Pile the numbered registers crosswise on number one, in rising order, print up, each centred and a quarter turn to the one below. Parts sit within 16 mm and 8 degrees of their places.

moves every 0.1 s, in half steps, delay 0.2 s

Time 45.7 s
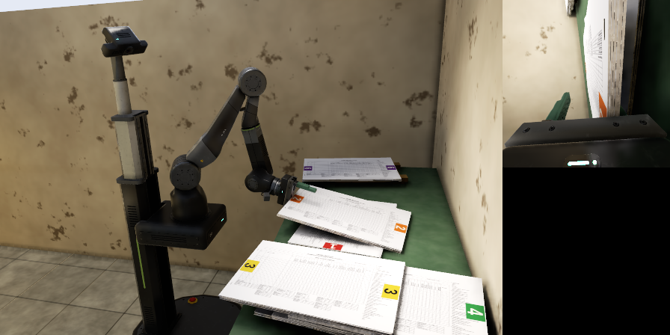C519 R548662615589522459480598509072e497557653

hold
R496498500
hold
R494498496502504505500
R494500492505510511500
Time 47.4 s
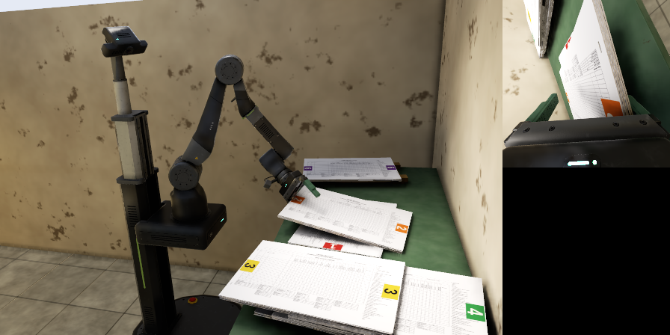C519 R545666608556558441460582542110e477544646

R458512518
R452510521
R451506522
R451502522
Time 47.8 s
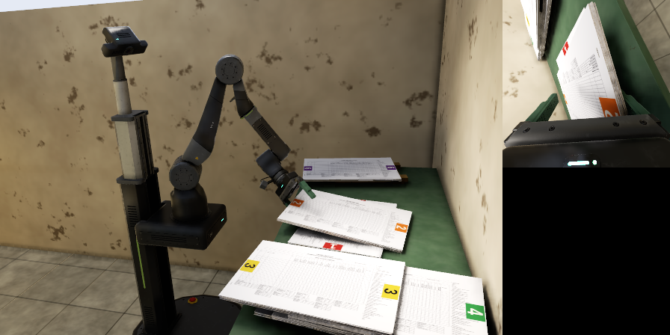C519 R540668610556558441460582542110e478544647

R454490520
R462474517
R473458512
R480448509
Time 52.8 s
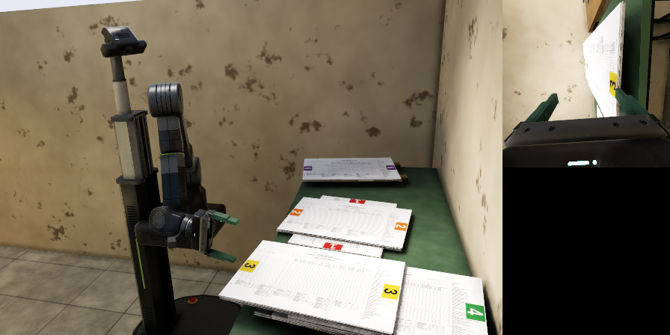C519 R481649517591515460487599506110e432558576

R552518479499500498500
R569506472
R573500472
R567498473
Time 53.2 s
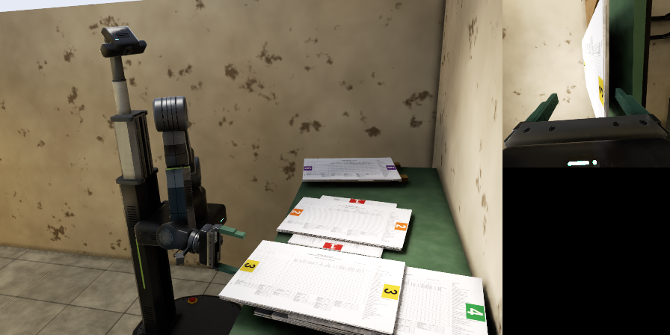C519 R487657513591511460490599505110e438566568

R554498479
R541498484
R521498493
hold
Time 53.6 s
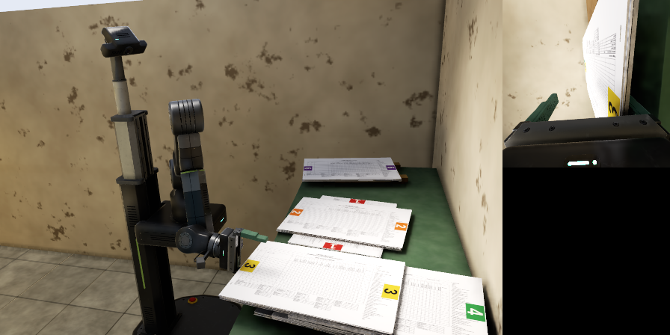C519 R502657507591511460490599505110e448568568

R501498502
R501498502
R501498502500500500460
R501498502500500500460
R501498502497500499460
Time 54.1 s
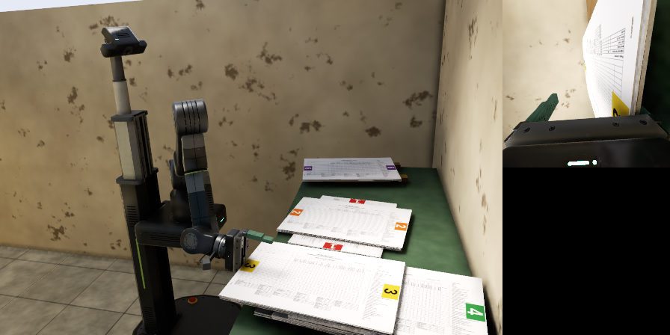C519 R505657506591511460490599505110e450569568

R501498502497500499460
R501496502500500500460
R499496503500500500460
R499496503500500500460
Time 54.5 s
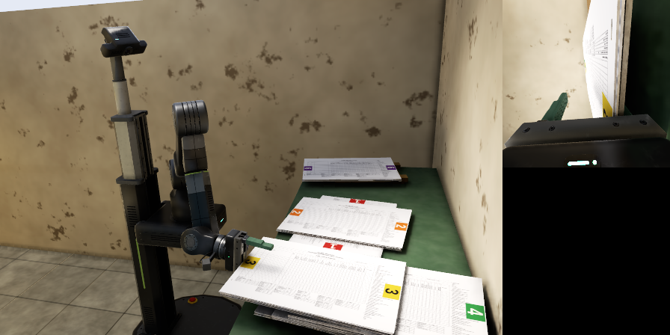C519 R505658506591510460491599504071e450569568

R501496502501500502460
R501496502501500502467
hold
hold
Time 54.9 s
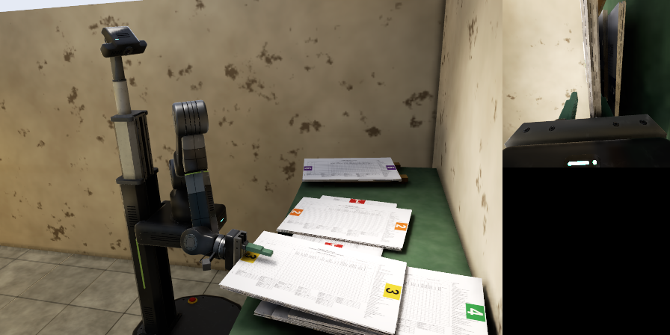C519 R505658506591510460491599504032e450569568

hold
hold
hold
R501494502
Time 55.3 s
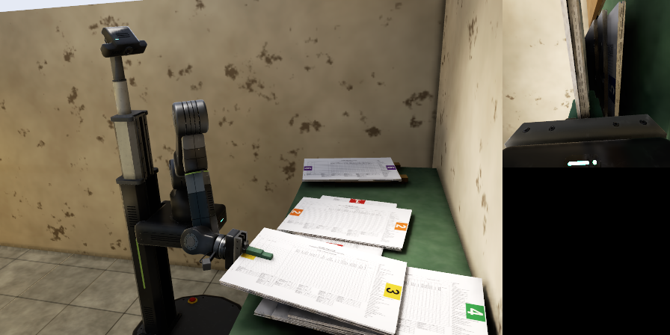C519 R505658506591511460490599504010e450569568

R499476503
R499458503501500502500
R499448503
R499450503
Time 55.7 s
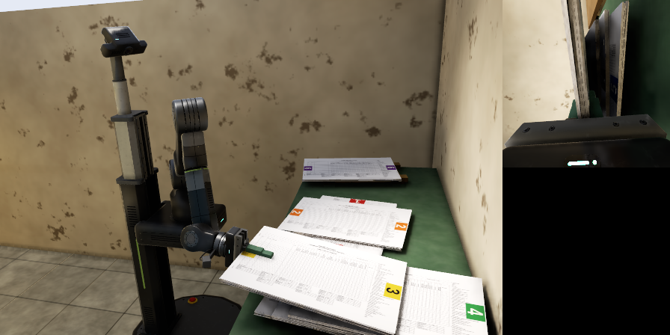C519 R505655506591513460488599505010e450567569

R498460501
R498478501495500489500
hold
hold
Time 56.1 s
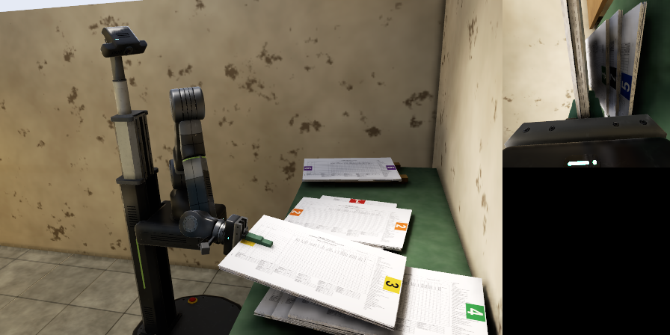C519 R505648506590516460485599507010e447560576

hold
hold
R500490504
hold
R500490504
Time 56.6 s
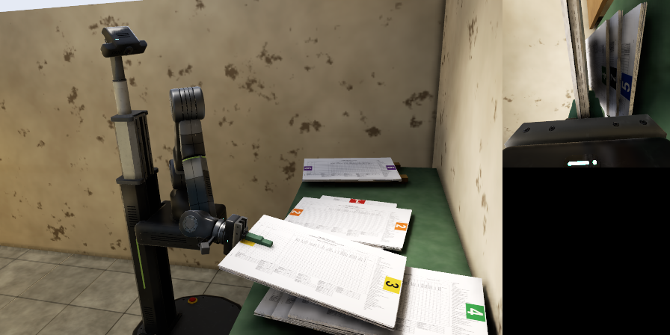C519 R505648506590517460485599507010e447560576

hold
hold
R503488516496492491500
R508486529497482493500
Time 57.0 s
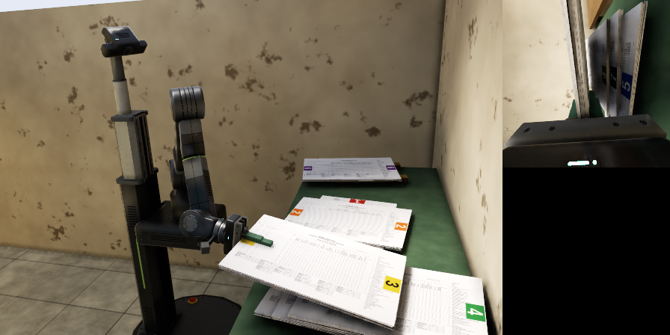C519 R505648506590517460485599507010e447560576

R515484539497472493500
R519482544496470491500
R524482551498468490500
R528482553499466492500
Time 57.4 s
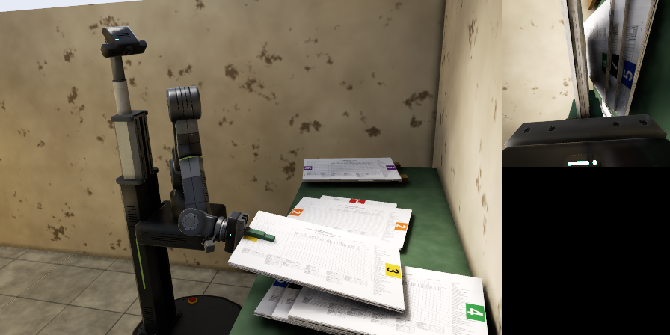C519 R507647513596519477482598505010e445560576

R531484552499466492500
R534482553499468492500
R538482553499468492500
R540482552499466492500
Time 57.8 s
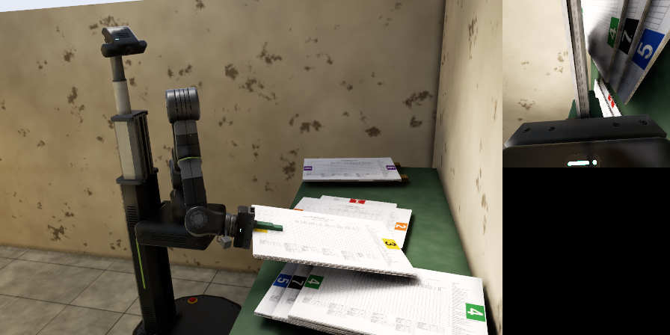C519 R514645524598520505479598500010e444561575

R543484553500466491500
R546482554502466490500
R548482555502466490500
R551484556503466492500
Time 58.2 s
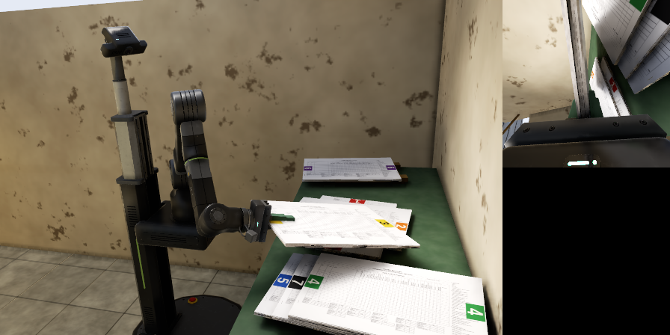C519 R525642537591523535479597492010e450563574

R553484557501466493500
R557482560501466493500
R560482561504466494500
R560482563506466493500
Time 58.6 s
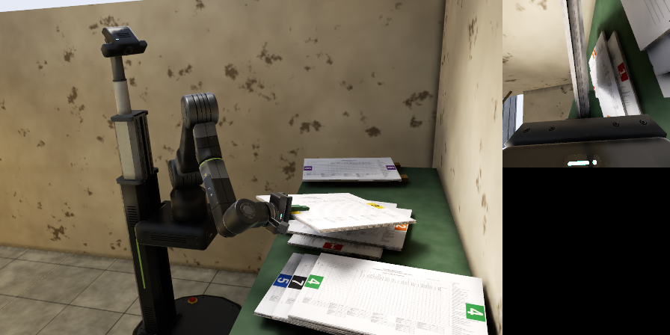C519 R535641548579525557480597486010e457565574

R561484565506466493500
R564486566504466494500
R565486568504468494500
R562492567507470495500
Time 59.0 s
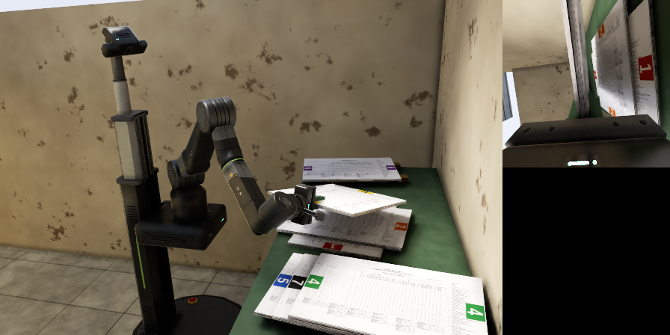C519 R549639561559526576483596480010e468570575

R549514553507476495500
R533540536507484495500
R514562518
R501568508
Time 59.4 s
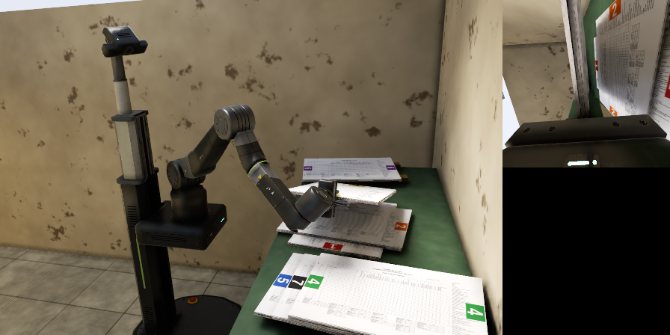C519 R561642573540528587488596474010e482576578

R497560503509500496500
R497542503
R499522503
hold
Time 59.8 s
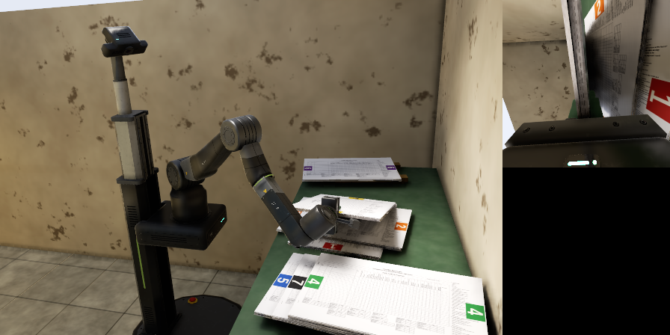C519 R562656575540527588489596475010e486585575

hold
hold
R500500504500500500540
R500500504500500500540
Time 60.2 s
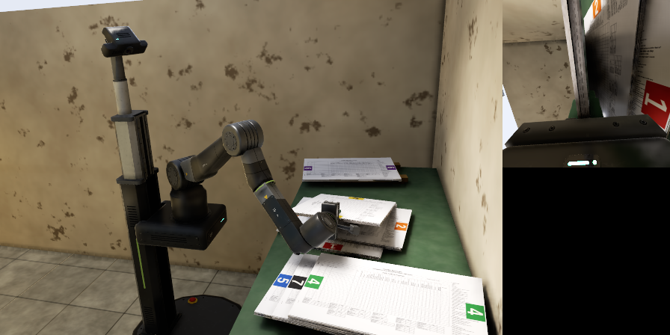C519 R562659575540524588490597478010e488588573

R499498503500500500540
R497496503500500500540
R497496503500500500540
R499496503498500501540
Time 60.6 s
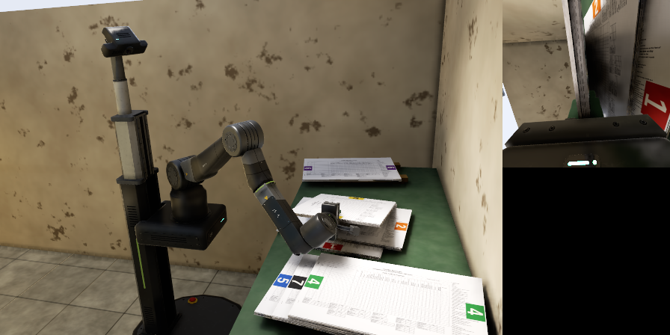C519 R562659575540524589490597478023e488589573

R498496501498500501540
R498496501498500501537
hold
hold
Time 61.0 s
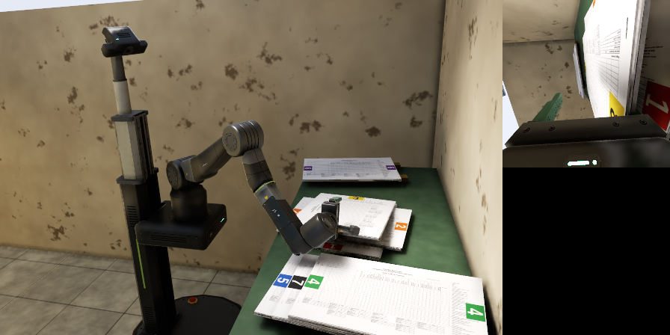C519 R562659575540523589490597479103e488589573

R500498500495504502500
R505502498489508505500
R510504498484514507500
R514506496481520511500
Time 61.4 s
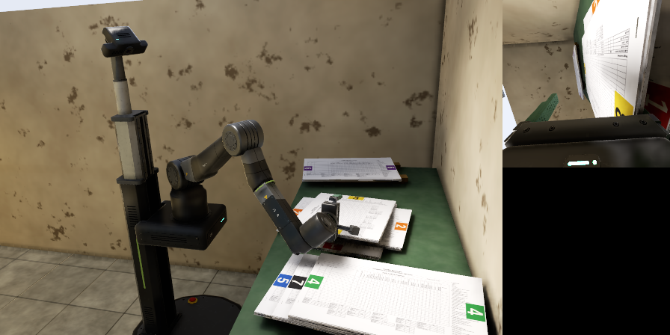C519 R563659575542525587489597478110e488588573

R515506495478524514500
R517508495476526515500
R517508495478524514500
R516508497479524516500
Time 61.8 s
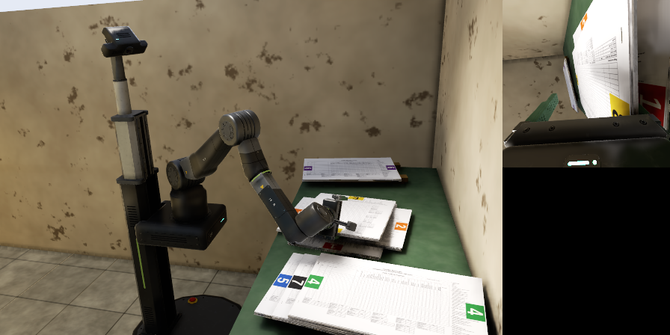C519 R566661573552540576477592467110e486581577

R514506496481522517500
R510504498484518514500
R508502499491514508500
R502500499
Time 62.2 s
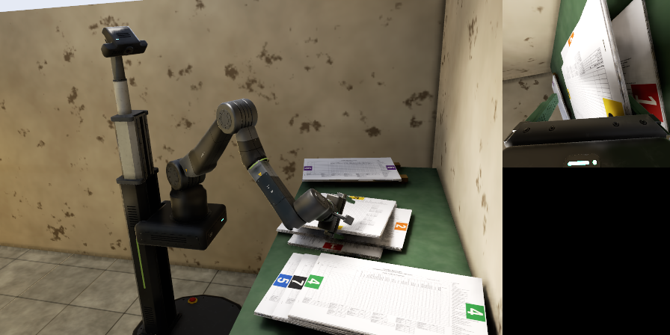C519 R570663572558555560462583460110e484573583

R493500490
R484506474
R480508463
R478510459
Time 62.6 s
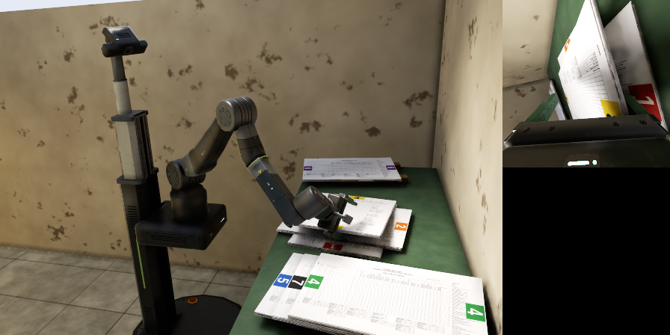C519 R570664570559558557458582460110e484572584

R477506458
R478500455
R478488459
R481474467
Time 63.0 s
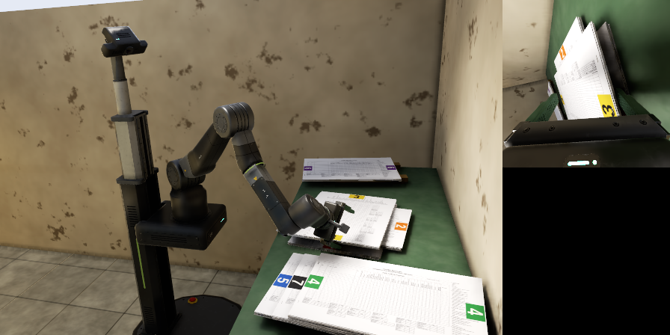C519 R566667561559558556458582460110e481575579

R486456478
R492448486
R494456492
R497476497498500501500
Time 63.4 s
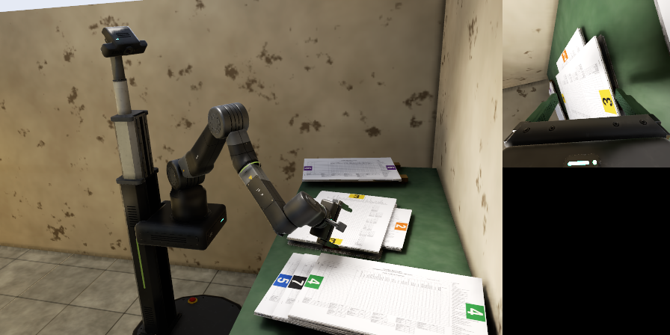C519 R562660554559558556458581460110e478575576

hold
hold
hold
hold
R499482492502504499500
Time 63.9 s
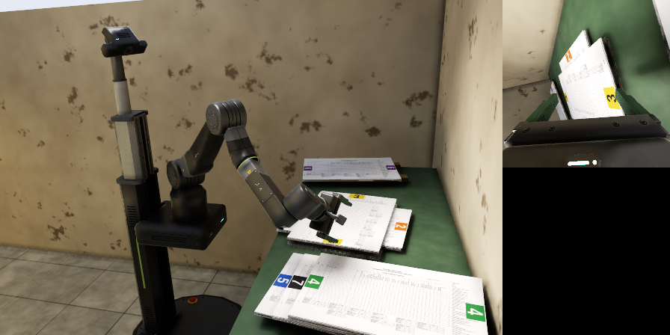C519 R562656553558559556457581459110e476572577

R499466478501510497500
R501470458503520497500
R502484440504530494500
R502492429504534494500
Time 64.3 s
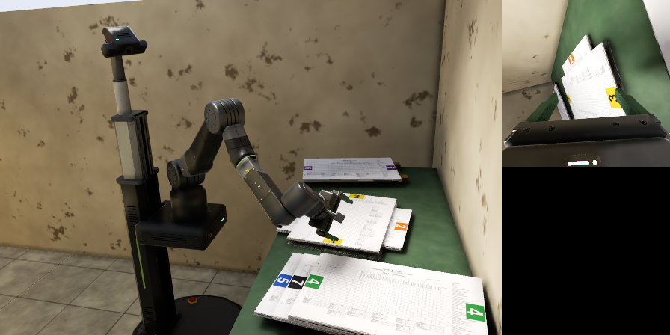C519 R562652549562558553456582462110e475571578

R501492428503534492500
R501492428503536492500
R499494428503536492500
R498494426503536492500
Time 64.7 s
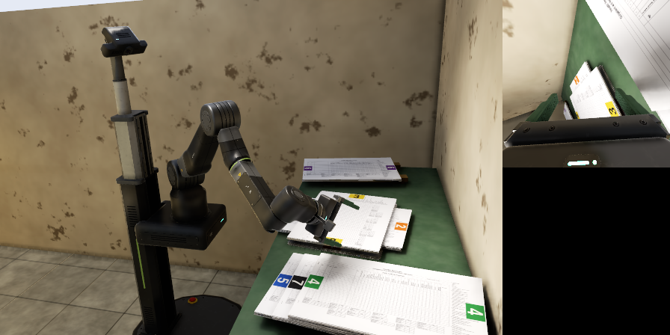C519 R563650534576553538453585477110e472572575

R498494426501536493500
R497492429500536491500
R496492430500536491500
R496494430500536491500
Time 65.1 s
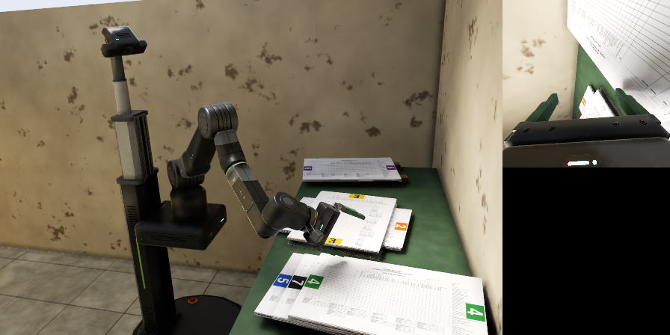C519 R562649517586548517453588491110e470574572

R496494430499536492500
R494494431499536492500
R492492432499534492500
R493492433497534493500
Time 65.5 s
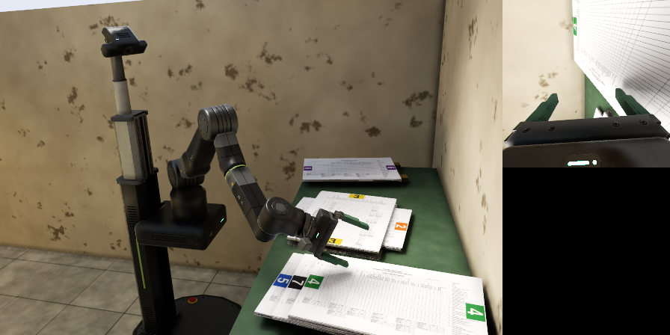C519 R561648499591541490459591505110e470575571

R493494435497536493500
R496494445497530493500
R498494460498522495500
R497494479497514497500
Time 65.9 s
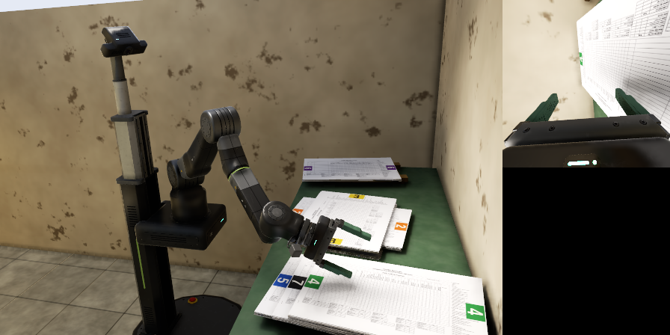C519 R560647486588536470466593513110e472576571

hold
hold
R499498503500500500500
hold
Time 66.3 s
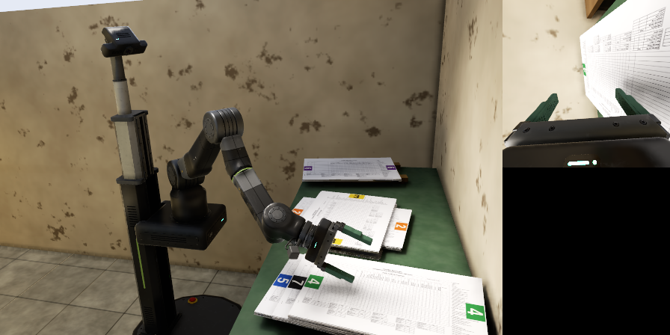C519 R560647482586534462469594514110e474577571

hold
R501520502
R499540503
R481534511
R455508522
R431502532
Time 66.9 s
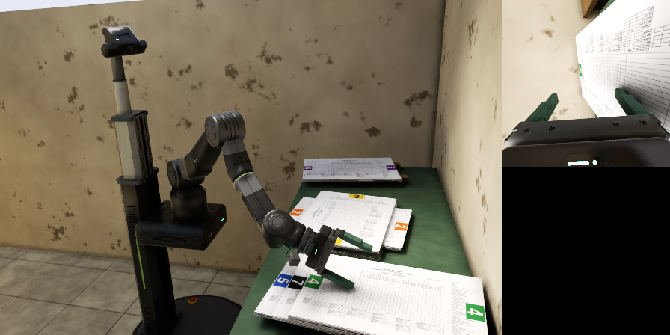C519 R560653482586534462469594514108e475580570

R424502535
R420502537
R419502535
R416502537
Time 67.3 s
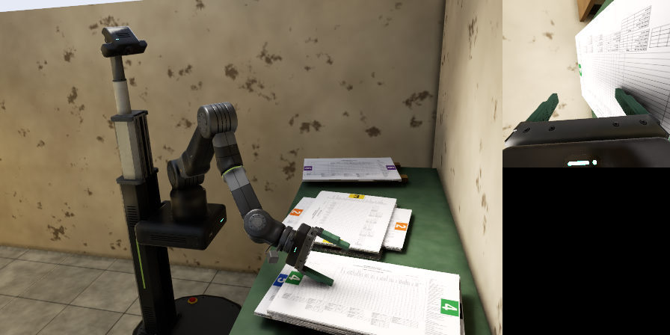C519 R546653488586534462469594514109e469573572

R417502539
R417502539
R422502536
R431502532
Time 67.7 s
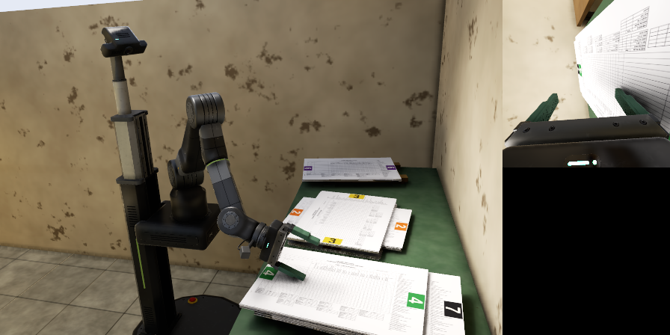C519 R528653496586534462469594514109e461566575

R444500527
R449488524499500498500
R446476526498500496500
R427478534496498491500
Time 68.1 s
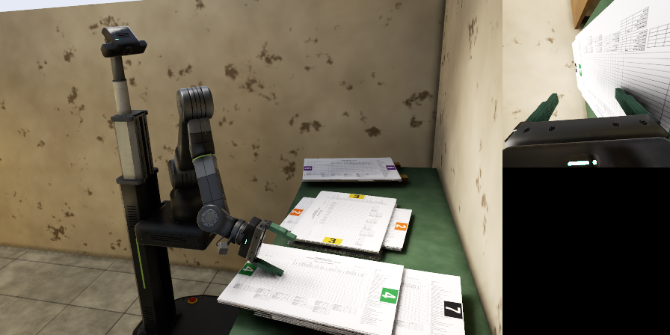C519 R515652502586533462469594514109e453561577

R409490542494498487500
R401498543494500485500
R404498544493500484500
R417500539494500485500
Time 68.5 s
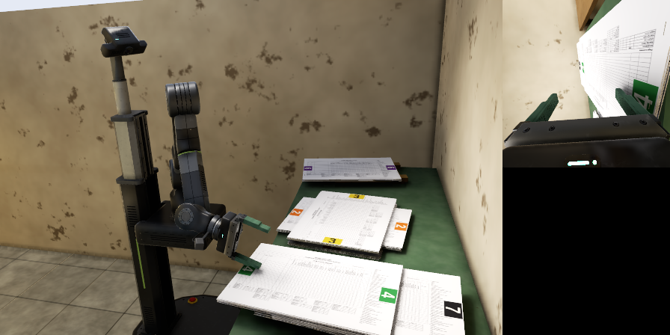C519 R498649509588526461476597511110e444557579

R435500531495500489500
R466500517
R490500507
hold
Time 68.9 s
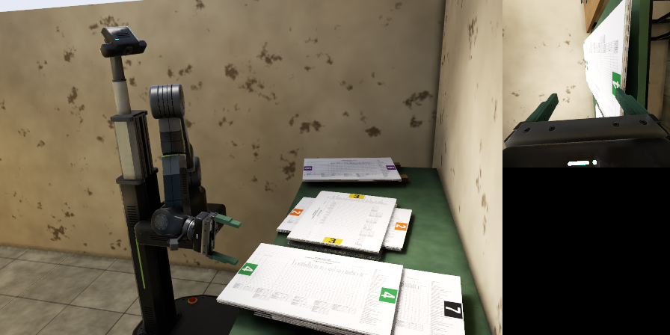C519 R481649516590516460486599507110e433557577

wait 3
R501500502
hold
R501500502
hold
hold
R497524503498500496500
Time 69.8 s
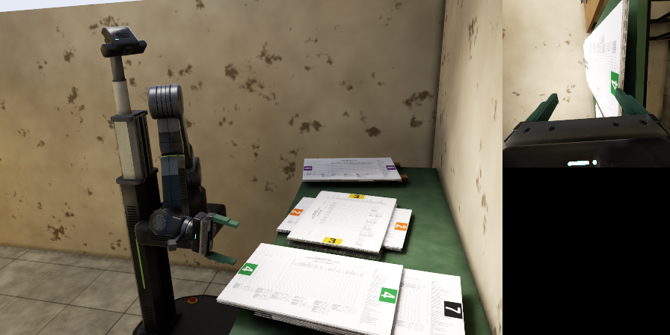C519 R481650516590516460486599507110e432558576

R497548503497500493500
R509550496497500493500
R528534490
R551518482499500498500
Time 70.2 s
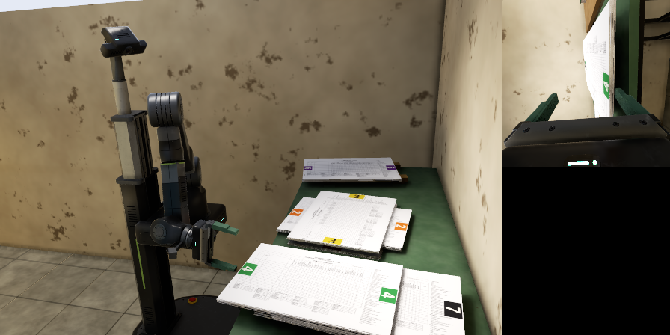C519 R481656516591512460489599505110e432562571

R569504474
R572500471
R567498473
R556498478
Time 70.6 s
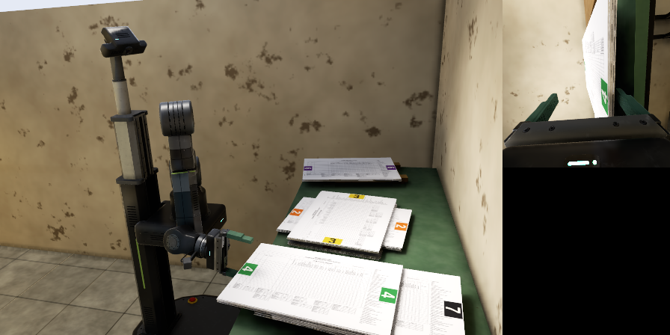C519 R493660511591510460491599504110e441568566

R541498484
R521498493
hold
R501498502
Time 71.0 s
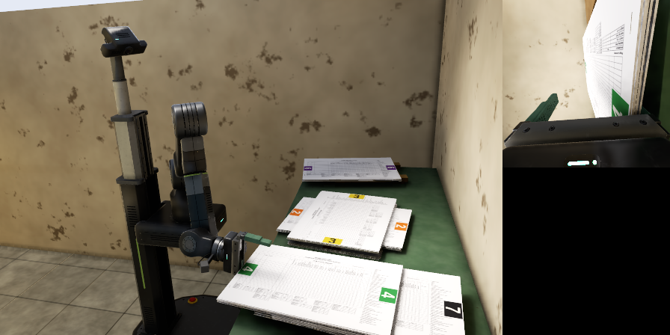C519 R504660507591511460490599505110e449570567

hold
R501498502500500500460
R501498502500500500460
R501498502499500498460
R501498502499500498460
R501496502498500501460
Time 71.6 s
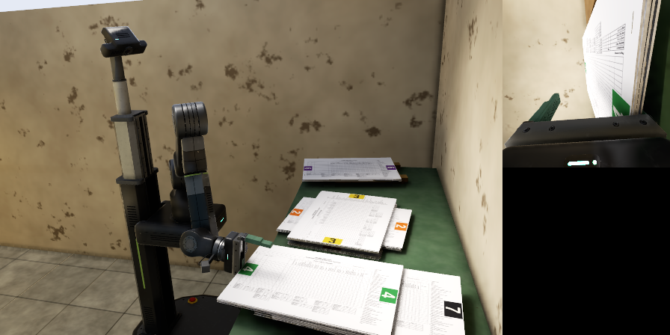C519 R504660507591511460490599505092e450570567

R501496502498500501460
R501496502500500500460
R501498502501500502476
hold
